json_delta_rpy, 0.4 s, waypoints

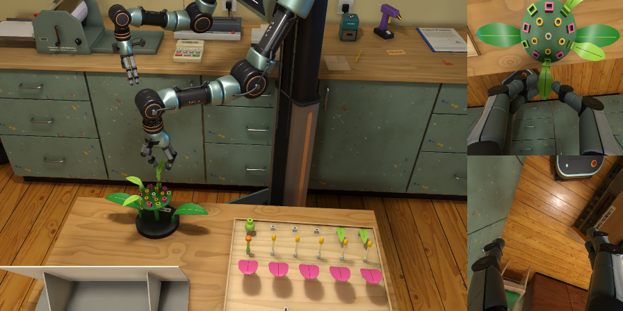R 481 -331 242, 0 0 -100, 0 100 0, 126, tips 0 -75 146, 12 74 147, -12 74 147. L 542 221 198, -6 -5 -100, 76 -65 -1, 19, tips 0 19 146, 12 -18 147, -12 -17 147. Base. Camera 822 1311 1111, -35 -70 -62, -90 44 0

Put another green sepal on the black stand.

{"right": {"position": {"x": -0.7, "y": 0.6, "z": 0.7}, "rotation": {"roll": 0.0, "pitch": -0.1, "yaw": 0.0}}, "left": {"position": {"x": 2.7, "y": -3.6, "z": -8.0}, "rotation": {"roll": 0.2, "pitch": -0.4, "yaw": 2.0}, "grip": 0.04, "thumb": {"thumb_x": 0.0, "thumb_y": -5.7, "thumb_z": -1.8}, "index": {"index_x": 0.0, "index_y": 5.4, "index_z": -2.0}, "middle": {"middle_x": 0.0, "middle_y": 4.1, "middle_z": -1.1}}, "base": {"forward": 0.3, "left": 0.7, "turn_left": 0.0}}
